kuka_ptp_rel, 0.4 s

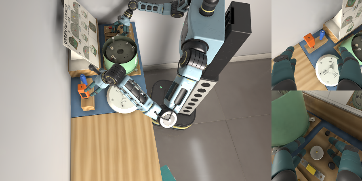R joints 13 23 -10 86 62 -68 33, 540 -175 842, 36 61 -71, 86 -51 0, 60, tips 19 -38 131, 19 38 131, -19 38 131, -19 -38 131. L joints 16 53 7 118 61 -92 96, 508 348 1079, 55 -16 -82, -27 -96 0, 112, tips 19 66 131, 19 -66 131, -19 -66 131, -19 66 131. Torso joints 750. Base. Camera 237 772 1971, 7 -42 -90, -98 -20 2

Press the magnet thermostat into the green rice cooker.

R: PTP_REL {A1 -0.09, A2 -0.15, A3 -0.03, A4 -0.59, A5 0.08, A6 0.38, A7 -0.58}
R: GRIP(58.6)
R: SET_thumb({thumb_x 0.0, thumb_y 3.1, thumb_z 0.0})
R: SET_index({index_x 0.0, index_y -3.2, index_z -0.2})
R: SET_middle({middle_x 0.0, middle_y -2.8, middle_z -0.2})
R: SET_ring({ring_x 0.0, ring_y 3.2, ring_z 0.0})
